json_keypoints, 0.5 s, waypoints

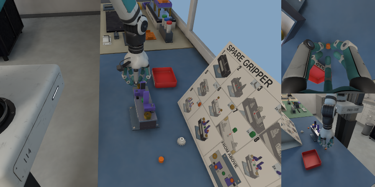R 384 425 46, 0 0 -100, 6 100 0, 30, tips 0 -23 146, 22 -7 147, 13 19 146, -14 19 146, -22 -7 147. Camera 364 -261 548, 4 77 -64, 100 -6 0
{"arm": {"points": [383.7, 425.0, 166.1, 382.2, 400.1, 46.0, 385.2, 450.5, 46.2], "thumb": [0.0, -23.1, 146.4], "index": [21.5, -6.6, 146.7], "middle": [13.4, 18.8, 146.4], "ring": [-14.1, 18.8, 146.3], "little": [-22.2, -7.3, 146.6]}}

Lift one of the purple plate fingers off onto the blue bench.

{"arm": {"points": [387.9, 384.5, 263.9, 388.0, 359.5, 143.8, 388.0, 410.6, 144.0], "thumb": [0.0, -22.6, 146.6], "index": [21.6, -6.7, 146.7], "middle": [13.4, 19.0, 146.3], "ring": [-14.1, 18.6, 146.3], "little": [-23.2, -7.3, 146.6]}}
